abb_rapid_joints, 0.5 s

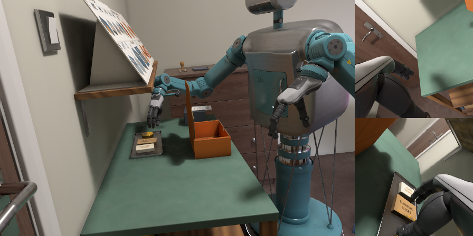R joints 44 36 -21 93 66 -65 -36, 601 -227 834, 23 10 -97, 59 78 22, 59, tips 15 11 125, 21 85 126, 4 86 125. L joints 17 50 24 136 56 -104 22, 419 382 941, 0 0 -100, -100 0 0, 96, tips 15 12 123, 21 -106 124, 4 -106 125. Torso joints 222. Base. Camera 959 908 1205, -37 -89 -28, -91 41 -9
T_ROB_R: MoveAbsJ [43.8,36.1,-20.8,93.3,65.9,-65.0,-35.5], vmax, fine, tool0;
T_ROB_R: g_MoveTo 59.5;
T_ROB_R: Set_thumb [15.1,10.8,124.7];
T_ROB_R: Set_index [21.1,84.9,125.6];
T_ROB_R: Set_middle [4.2,85.7,125.4];
T_ROB_L: MoveAbsJ [16.9,50.1,23.8,135.8,56.4,-103.7,22.4], vmax, fine, tool0;
T_ROB_L: g_MoveTo 96.0;
T_ROB_L: Set_thumb [15.1,12.0,123.1];
T_ROB_L: Set_index [21.2,-105.6,124.2];
T_ROB_L: Set_middle [4.1,-106.2,125.3];
Set_torso [221.6];
Set_base [0.0,0.0,0.0];

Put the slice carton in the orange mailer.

T_ROB_R: MoveAbsJ [55.5,26.7,-24.9,68.3,76.5,-65.3,-65.4], vmax, fine, tool0;
T_ROB_R: g_MoveTo 63.8;
T_ROB_R: Set_thumb [15.2,7.2,124.5];
T_ROB_R: Set_index [21.1,86.6,125.6];
T_ROB_R: Set_middle [4.2,86.2,125.3];
T_ROB_L: MoveAbsJ [16.9,50.1,23.8,135.9,56.4,-103.7,22.4], vmax, fine, tool0;
Set_base [-0.3,0.0,0.0];
